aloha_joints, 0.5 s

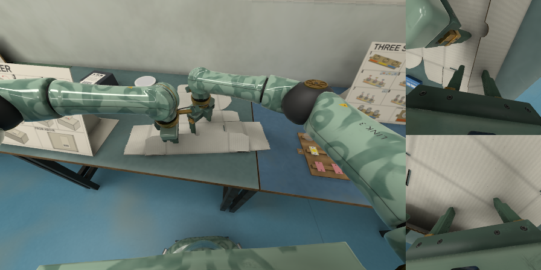R joints 93 5 -95 61 115 -97 42, 582 -22 15, 0 0 -100, 70 -71 0, 89. L joints 101 27 -102 108 98 -91 22, 504 80 51, 25 -1 -97, -97 1 -25, 41. Torso joints 243. Base. Camera 178 -4 469, 61 -4 -79, -6 -100 0
[1.768, 0.468, -1.781, 1.889, 1.705, -1.586, 0.376, 0.37, 1.628, 0.095, -1.658, 1.071, 2.001, -1.695, 0.726, 0.81, 0.243, 0.000, 0.000, 0.000]

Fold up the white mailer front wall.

[1.749, 0.465, -1.786, 1.867, 1.669, -1.574, 0.363, 0.36, 1.621, 0.085, -1.665, 1.058, 1.993, -1.693, 0.722, 0.82, 0.242, 0.000, 0.000, -0.001]
